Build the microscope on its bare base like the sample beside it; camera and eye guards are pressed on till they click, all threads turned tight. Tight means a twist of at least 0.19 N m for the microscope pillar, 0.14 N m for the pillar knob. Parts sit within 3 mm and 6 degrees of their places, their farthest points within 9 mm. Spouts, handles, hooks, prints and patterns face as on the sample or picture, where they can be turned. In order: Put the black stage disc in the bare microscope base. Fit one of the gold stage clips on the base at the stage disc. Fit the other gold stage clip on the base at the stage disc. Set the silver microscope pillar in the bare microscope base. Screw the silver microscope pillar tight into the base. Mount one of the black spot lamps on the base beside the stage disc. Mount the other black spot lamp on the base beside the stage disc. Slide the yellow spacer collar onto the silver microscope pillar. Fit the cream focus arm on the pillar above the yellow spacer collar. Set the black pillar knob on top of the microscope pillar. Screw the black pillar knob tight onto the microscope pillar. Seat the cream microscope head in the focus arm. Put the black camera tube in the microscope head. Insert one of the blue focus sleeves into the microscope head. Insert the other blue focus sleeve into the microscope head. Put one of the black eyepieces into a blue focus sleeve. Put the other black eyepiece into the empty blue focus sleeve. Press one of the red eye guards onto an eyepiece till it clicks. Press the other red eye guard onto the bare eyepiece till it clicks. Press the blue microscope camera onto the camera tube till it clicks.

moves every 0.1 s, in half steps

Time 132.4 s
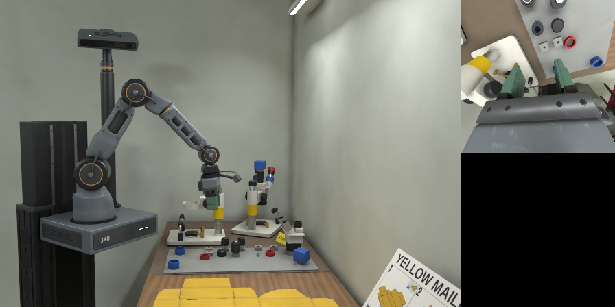C505 R487588630509600499489500401050e418481618

R539596420501512514500
R533600437501512512500
R524598454501508508500
R514580475500504504500
R505558490
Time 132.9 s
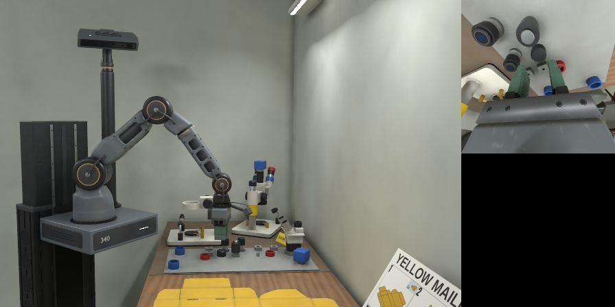C505 R494611617500600500482500402037e438496613

R502534498
R500518500
R500508500
hold
R500500500
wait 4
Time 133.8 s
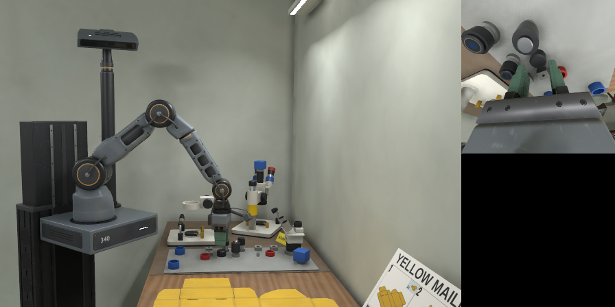C505 R494615617501600500482500402037e440499613

hold
R500516500
R500532500
R500538500
R502534500
